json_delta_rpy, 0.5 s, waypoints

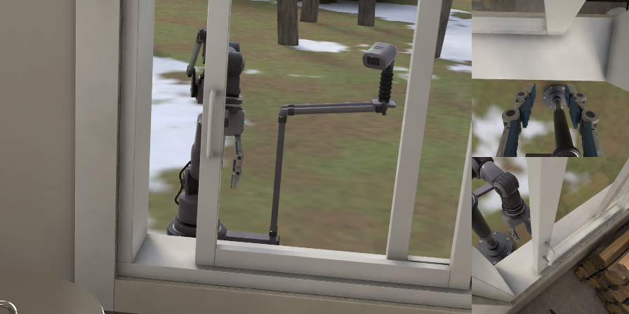R 512 104 1225, 18 0 -98, 0 -100 0, 44. Camera 2066 234 1738, -96 -6 -29, -8 99 6

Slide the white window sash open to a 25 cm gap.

{"arm": {"position": {"x": 32.7, "y": -35.6, "z": 20.4}, "rotation": {"roll": 0.2, "pitch": -22.0, "yaw": 0.0}, "grip": 0.00}}
